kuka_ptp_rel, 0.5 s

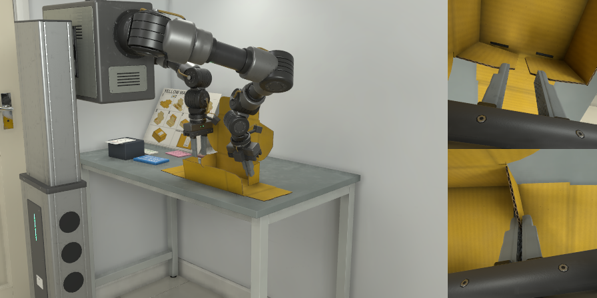R joints 75 22 -113 96 -47 -37 141, 545 -130 55, 41 11 -91, 26 -97 0, 3. L joints 84 13 -115 90 -63 -8 79, 510 118 88, 4 0 -100, -100 -5 -4, 34. Torso joints 826. Base. Camera -687 -1454 525, 63 75 -21, 77 -64 0

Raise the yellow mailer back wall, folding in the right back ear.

R: PTP_REL {A1 -0.04, A2 -0.13, A3 0.02, A4 -0.56, A5 0.13, A6 0.43, A7 -0.31}
R: GRIP(4.9)
L: PTP_REL {A1 -1.43, A2 -0.69, A3 -0.49, A4 -3.34, A5 1.16, A6 0.31, A7 -2.32}
L: GRIP(34.4)
